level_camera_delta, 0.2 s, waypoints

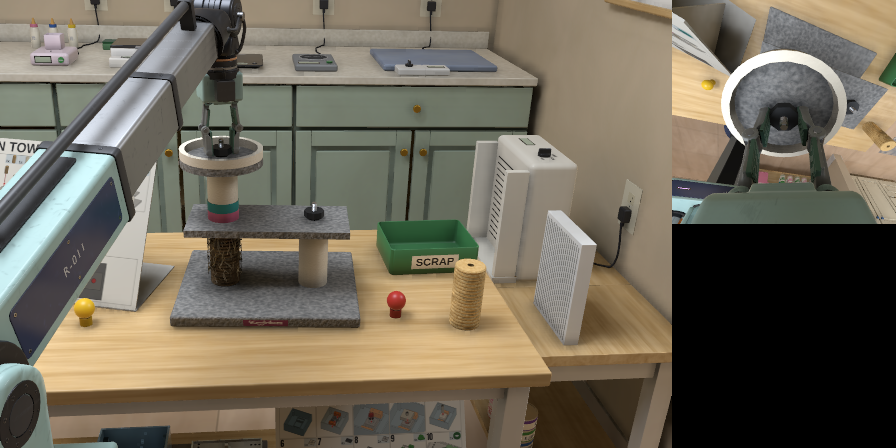R -195 387 1246, 0 100 0, 92 0 39, 34. Base. Camera 1405, 1 39 92, 100 -3 0

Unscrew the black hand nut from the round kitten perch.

R500500500500500500466 B500500500
